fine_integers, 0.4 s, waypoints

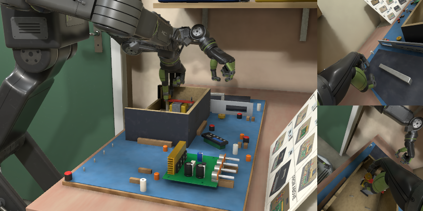R 389 19 90, -1 0 -100, 6 100 -1, 33, tips 15 23 124, 23 71 125, 6 70 125, -10 40 65, -21 38 59. L 582 240 86, 13 -12 -98, -75 63 -17, 11, tips 18 -28 106, 18 -66 108, 6 -43 74, -10 -40 66, -22 -39 60. Base. Camera 500 -1087 390, -12 95 -29, 99 12 -1
38931,1910,9014,-921,-31320,75,3258,1537,2311,12430,2349,7091,12503,637,7047,12489,-980,3991,6519,-2146,3845,5871,58210,24040,8572,-12941,27760,-2478,1126,1760,-2848,10602,1787,-6631,10824,578,-4317,7446,-971,-4010,6583,-2155,-3909,5966,0,0,0

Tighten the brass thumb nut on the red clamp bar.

39135,1924,9091,9086,-30047,40,3224,1541,2244,12358,2346,7100,12501,639,7003,12492,-982,3997,6532,-2141,3945,5946,58207,24010,8586,-12939,27760,-2466,1139,1757,-2843,10602,1830,-6564,10814,577,-4324,7463,-973,-4019,6568,-2138,-3908,5969,-7,4,2
